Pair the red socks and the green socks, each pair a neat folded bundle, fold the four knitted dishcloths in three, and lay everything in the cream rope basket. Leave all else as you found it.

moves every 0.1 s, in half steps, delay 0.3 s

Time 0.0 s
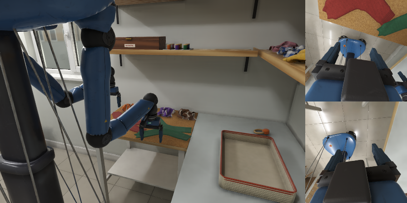C521 R496641466500600500597500476094e446595405 L430617537500600500597500476094e381582479

hold
B501499499
B504497497
B509495495
B514492492
B518490489
B522487486
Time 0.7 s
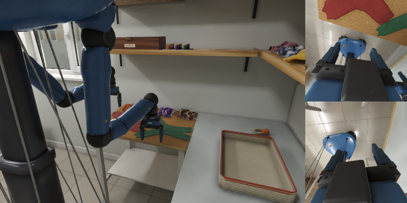C521 R497640466500600500597500476094e447595406 L431616537500600500597500476094e382582479

B525485484
B528483482
B531482480
B533480479
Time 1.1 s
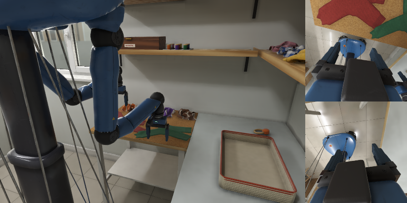C521 R507640470500600500596500472094e453595411 L444617544500600500596500472094e390582486

B534479478
B536478477
B538478477
B538477477
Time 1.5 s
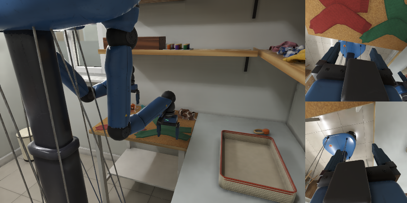C521 R522640474500600500594500466094e464595418 L464617552500600500594500466094e406582497

B537477476
B536478476
B535479478
B533480479
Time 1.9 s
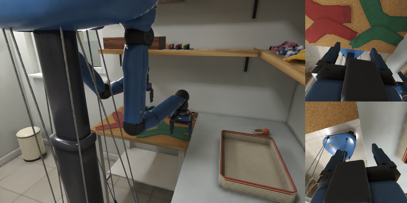C521 R538641478500600500592500460094e478595427 L485617559500600500592500460094e427582510

B530482480
B528484482
B525485485
B521487487
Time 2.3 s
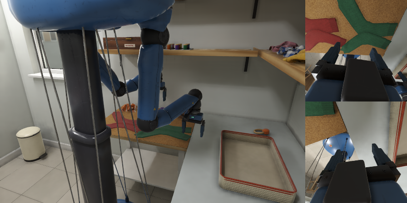C521 R558641481500600500588500453094e492595434 L511617566500600500588500453094e447582520

B517490489
B513493491
B509495494
L496498499 B505497497
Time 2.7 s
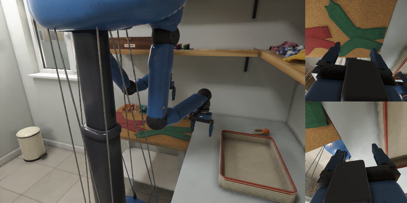C521 R570641482500600500586500449094e503595438 L527617569500600500586500449094e461582527

hold
hold
hold
hold
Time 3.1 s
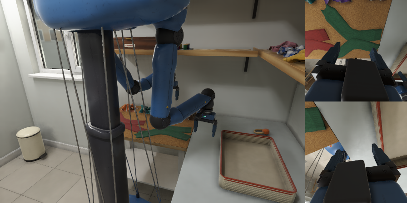C521 R573641483500600500585500448094e507595440 L532617570500600500585500448094e467582529

hold
R500500503500502500500 L497502497500502500500
R489498514500514500500 L476514488500514500500
R478496529500524500500 L454528476500526500500
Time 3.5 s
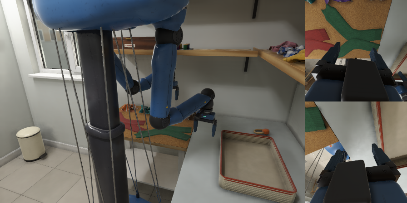C521 R573641482500600500585500448094e507595440 L532617570500600500585500448094e467582529

R473494535500530500500 L444532472500530500500
R474492536500532500500 L443532470500530500500
R475494535500530500500 L444530472500530500500
R477496536501530501500 L447528472499532501500
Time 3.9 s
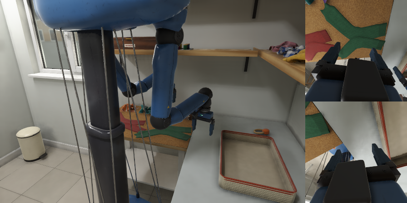C521 R570640487500600500578500437094e507595439 L525621566500600500578500437094e462585526

R477496536501532501500 L447524472499532501500
R475496535501530501500 L447522472500530500500
R475494535500530500500 L444518472500530500500
R474494536500530500500 L444514472501530501500
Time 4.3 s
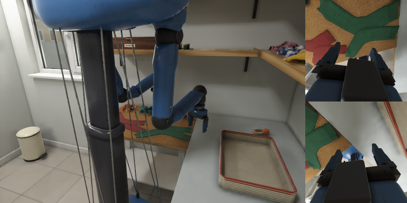C521 R565639495500600500561500420094e510596439 L513627560500600500560500420094e450591519

R474494536501530501500 L445512470501530501500
R475496535501532501500 L445510470499530501500
R477496536500532500500 L447508472499530501500
R477494536500530500500 L447508472500530500500
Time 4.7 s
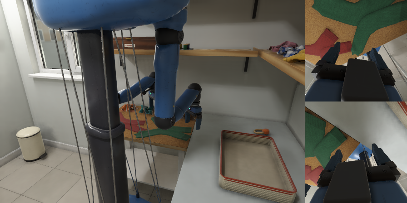C521 R559638503500600500541499409094e512596440 L501631554500600500540500408094e438595512

R475494535501530501500 L447508472500530500500
R475496535501530501500 L447506472499530501500
R474496536500530500500 L447504472499532501500
R474494536500530500500 L445504470500532500500
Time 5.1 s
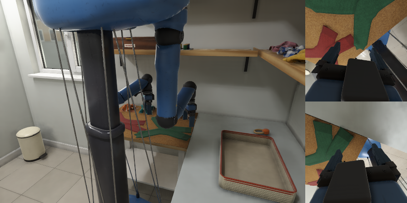C521 R554637511500600499517499402094e515596443 L489633547500600500517500402094e427596504

R477494536501530501500 L447504472500530500500
R478496532501530501500 L450502474500528500500
R486496520500518500500 L468500484500516500500
hold
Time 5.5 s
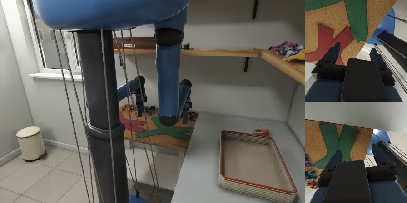C521 R548636519500600500494500400094e517596447 L477634541500600500493500400094e416596496

R500500500
hold
hold
hold
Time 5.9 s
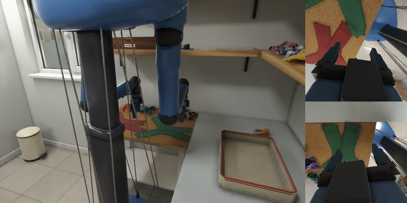C521 R546635522500600499483500401094e519596450 L471634538500600500483500401094e409594490

R499504499 L500504500
R500518500e499518499 L500518500e501518501
R500534500e500536500 L500534500e501536501
R500542500e500544500 L500544500e500544500
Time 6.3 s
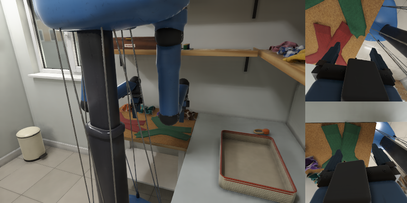C521 R546636522500600500483500401094e518596450 L471634538500600500483500401094e410594491

R500544500e499542499 L500544500e500542500
R500538500e500542500 L500538500e501542501
R500524500e501532501 L500524500e503532503
hold
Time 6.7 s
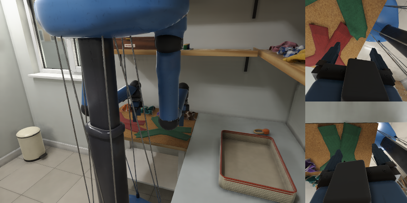C521 R546644522500600500483500401094e518602450 L471642538500600500483500401094e410600491

hold
hold
hold
hold
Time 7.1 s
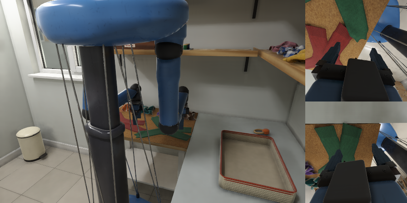C521 R546648522500600500483500401094e518609450 L471646538500600500483500401094e410607491

R504522498500500500490 L510524490500500500490
R507544496500500500480 L519546480500500500480
R510548496 L522552477
R510546496501500501470 L521550478500500500470
R508542497 L518546481
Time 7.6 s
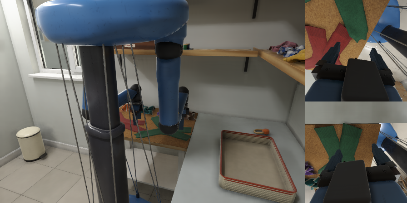C521 R546650522500600500483500401094e518609450 L472649537500600500483500401094e409607491

R506538497501500499480 L515540484500500500485
R506534497 L514536485
R504532498500498500490 L511534488500500500491
R504528498 L507530493
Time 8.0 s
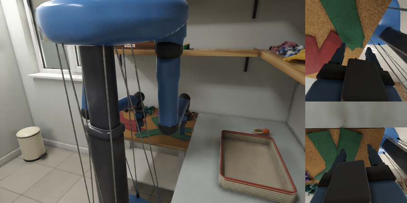C521 R548660521499600500483500401064e518609448 L477660533499600500483500401064e408607493

R501524499 L504524496
R501520499 L503520497
R500518500 L501518499
R500516500 L500518500
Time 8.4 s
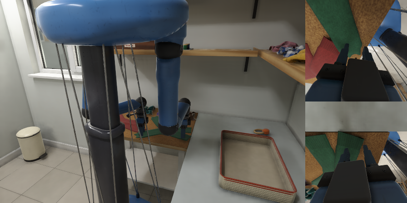C521 R549667521499600500484500401044e518609448 L479667530499600500483500401045e408607494

R500514500 L500514500
R500512500 L500510500
R500510500 L500512500
hold
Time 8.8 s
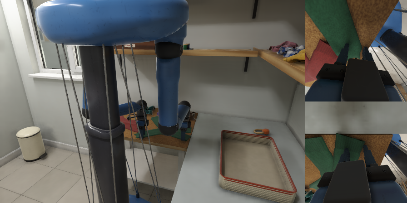C521 R549672521499600500484500401044e518609448 L480672530499600500483500401045e409607494

R500510500
hold
hold
R500508500499500501495 L500508500497500500496
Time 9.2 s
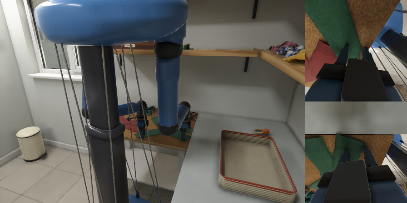C521 R549673521500600501484501401044e518609448 L480673530500600501484501401045e409607494

R500506500499500501490 L500506500497500500489
hold
hold
R500506497497500500497
hold
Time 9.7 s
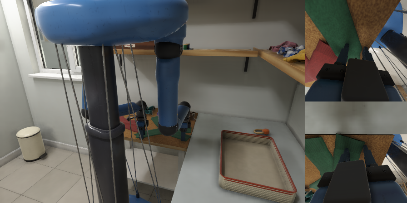C521 R549673521500600501484501401044e518609447 L480673530500600501484501401044e408607494

hold
R500506497499500501494 L499506499497500503492
hold
L497506497497500500500
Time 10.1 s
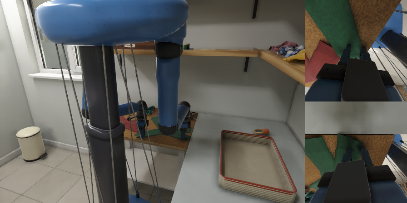C521 R549673521500600501484501401032e518609448 L480673530500600501484501401034e408607494

hold
R498506496497500500493 L497506497499500501493
hold
L499506499
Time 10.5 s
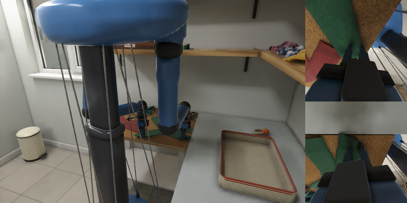C521 R550673521500600501484501401026e518609448 L480672530500600501484501401026e409607494

hold
R500506497499500501493 L499506499499500501493
hold
hold
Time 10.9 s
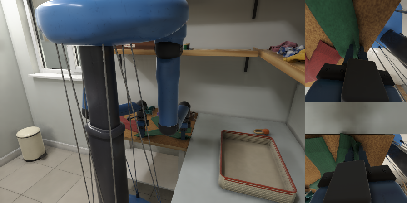C521 R549673521500600501484501401019e518609448 L480672530500600501484501401019e409607494

hold
R500506497499500499495 L497506497497500500495
hold
R498506496
R498506496499500501495 L499506499499500501495
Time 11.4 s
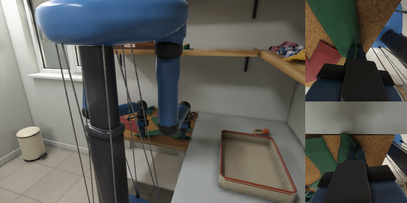C521 R549673521500600501484501401013e518609448 L480672530500600501484501401013e409607495

hold
hold
hold
hold
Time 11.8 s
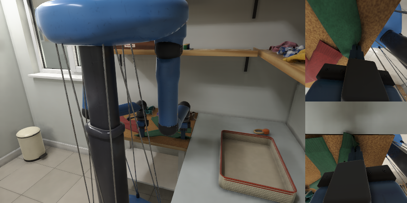C521 R549672521500600501484501401004e518609447 L480672530500600500484500401003e409607494

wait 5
R499488501500504500500 L499488504501504501500
R497470503500506500500 L499470510503506500500
R497460506503506500500 L502460516503506500500
R497460506503506500500 L502460518503506500500
R496462507503506500500 L503462520503506500500
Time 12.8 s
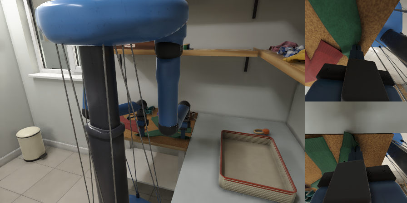C521 R549671521500600501482501402004e517609447 L480670531500600501482501402003e409607494

R497464509503508500500 L505464521503508500500
R497466509503508500500 L505466524504508498500
R497470509504508498500 L503470525504506498500
R496472507504510498500 L503472525503510500500
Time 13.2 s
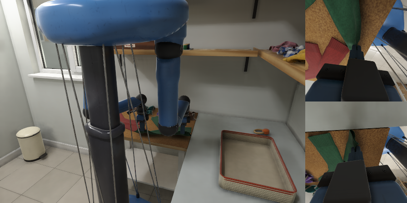C521 R549662523501600504477504403004e517609447 L480662535500600503477503403003e410607494

R495474509501512499500 L505474527503514500500
R495474509501514499500 L506474531503516500500
R495474509503516500500 L507476534504514498500
R495476509503516500500 L507476537504514498500
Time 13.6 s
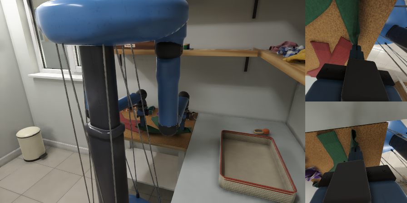C521 R548655525502600506470506405004e518609447 L481655540501600505470505405003e413608495

R493476507501516499500 L507476539501516499500
R492478509503514497500 L507478539501516499500
R492478509504514498500 L508478541504514498500
R492480509503516500500 L510480545504514498500
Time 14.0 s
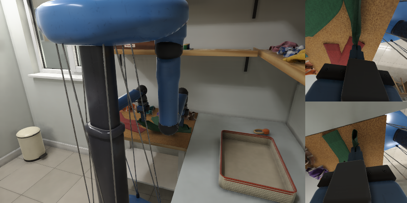C521 R547650526503600507459508409004e518609449 L483650548503600507460508409003e417608497

R492480509501516499500 L508480546503516500500
R490482510501516499500 L508482549503516500500
R490484510503516500500 L510482554504516498500
R490484510503514500500 L511484555503514497500
